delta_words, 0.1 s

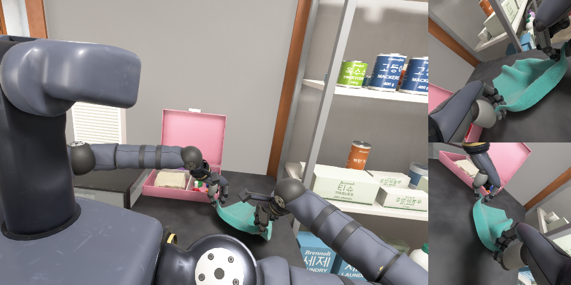R 183 466 585, -1 100 3, -2 -3 100, 1, tips 18 40 123, 23 57 125, 6 54 124, -10 43 56, -22 41 51. L 53 477 718, 3 100 2, -79 4 -61, 1, tips 16 -39 123, 23 -55 125, 6 -56 124, -10 -43 56, -22 -42 51. Base. Camera 545, 3 33 94, 100 -9 0

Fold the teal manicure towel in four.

R left 3 up 24 away 7 ccw 1 close 1t500523490i498487495m499491496r500500500l500500500 L left 11 up 29 ccw 3 close 1t502481492i498509497m499509496r500500500l500500500 B500500500
